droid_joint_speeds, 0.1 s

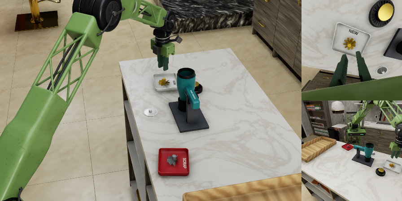R joints -16 51 70 0 58 -160, 1011 266 91, 2 0 -100, -7 -100 0, 24. Torso joints 641. Base. Camera -140 -896 1057, 56 60 -57, 72 -69 -3

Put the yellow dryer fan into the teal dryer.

[-0.02, 0.12, -0.06, -0.06, 0.04, -0.03, 0.77, 0.001, 0.000, 0.000, 0.00]
